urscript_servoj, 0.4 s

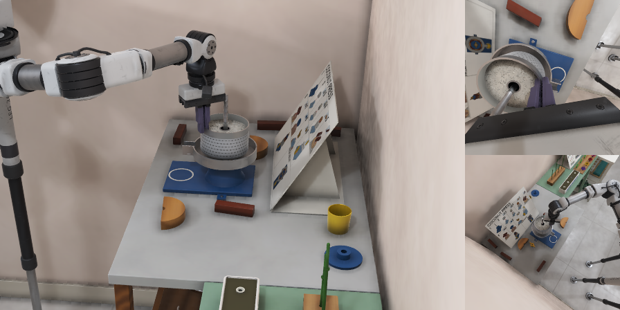R joints 27 105 -91 102 -77 85 120, 701 211 178, 3 0 -100, -71 -70 -2, 3. Torso joints 649. Base. Camera 1325 -1296 961, -30 83 -47, 94 35 2
servoj([0.4728, 1.8327, -1.5956, 1.7878, -1.3468, 1.4802, 2.0941])
rq_move(248)
set_torso([0.649])
set_base([0.000, 0.000, 0.0000])

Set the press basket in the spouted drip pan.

servoj([0.4768, 1.8277, -1.5957, 1.8102, -1.3704, 1.4497, 2.1148])
rq_move(254)
